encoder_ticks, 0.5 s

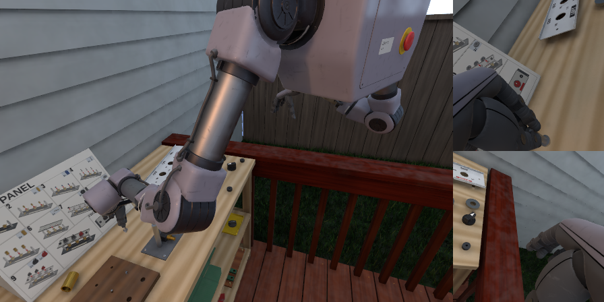R joints -13 21 129 14 -78 13, 399 -330 286, -1 0 -100, 100 0 -1, 96, tips 15 -12 123, 26 105 124, 5 106 125, -16 106 122, -40 102 103. L joints -4 29 81 46 -43 -26, 437 454 93, 1 0 -100, -97 22 -1, 0, tips 15 -38 125, 21 -54 126, 5 -48 125, -12 -41 60, -27 -38 55. Torso joints 692. Base. Camera -257 527 686, 69 -53 -49, -63 -77 -4
1898,2287,3519,2205,1162,2199,96,15,-12,123,26,105,124,5,106,125,-16,106,122,-40,102,103,2006,2383,2964,2566,1562,1755,0,15,-38,125,21,-54,126,5,-48,125,-12,-41,60,-27,-38,55,692,0,0,2048

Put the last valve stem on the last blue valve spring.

1898,2287,3519,2205,1163,2199,96,15,-12,123,26,105,124,5,106,125,-16,106,122,-40,102,103,1985,2236,3156,2364,1431,1846,0,16,-45,123,20,-47,124,5,-48,125,-11,-41,60,-27,-39,54,692,0,0,2048
